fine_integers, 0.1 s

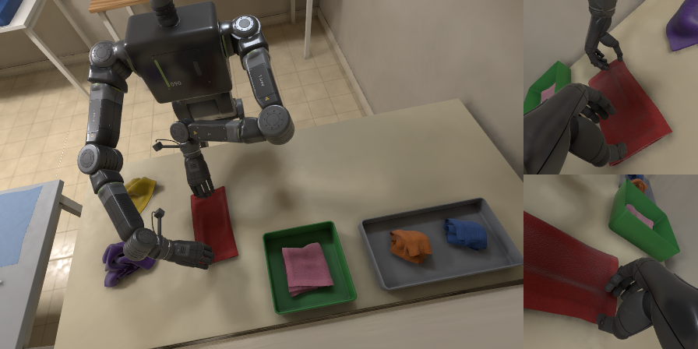R 587 -55 31, 1 5 -100, 18 98 5, 35, tips 15 22 124, 21 72 125, 4 72 125, -12 72 122, -28 74 109. L 363 -32 90, 4 1 -100, -100 -6 -4, 45, tips 15 -17 124, 21 -77 126, 4 -77 125, -12 -78 122, -28 -80 109. Base. Camera 824 210 910, -50 -2 -87, 14 99 -10
58711,-5511,3127,2763,31268,786,3536,1508,2159,12431,2116,7186,12533,390,7204,12512,-1237,7247,12156,-2788,7438,10894,36348,-3202,9007,-22582,21296,-383,4537,1515,-1658,12445,2083,-7685,12572,421,-7704,12549,-1246,-7779,12200,-2787,-7995,10912,0,0,0

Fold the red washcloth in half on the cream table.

58639,-5466,2694,2333,31289,878,3551,1498,2172,12431,2114,7264,12532,388,7198,12515,-1240,7238,12158,-2781,7422,10894,36332,-3100,8827,-22926,20875,-482,4555,1511,-1635,12444,2081,-7699,12572,423,-7712,12546,-1241,-7710,12201,-2787,-8013,10910,0,-3,-1
